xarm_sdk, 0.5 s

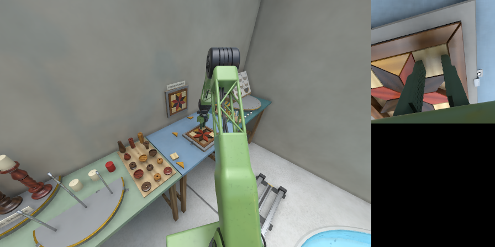R 869 -161 28, 0 0 -100, 51 -86 0, 26. Base. Head -12 36. Camera 26 176 721, 79 -17 -58, -21 -98 0
arm.set_servo_cartesian([868.6, -161.3, 27.8, 179.8, -0.1, 30.4])
arm.set_gripper_position(215)
base.move(0.0, 0.0, 0.0)
head.move(-12.2, 35.6)

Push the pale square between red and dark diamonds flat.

arm.set_servo_cartesian([868.9, -160.9, 28.2, 179.8, -0.2, 30.4])
base.move(0.1, -0.1, 0.0)
head.move(-12.0, 35.6)
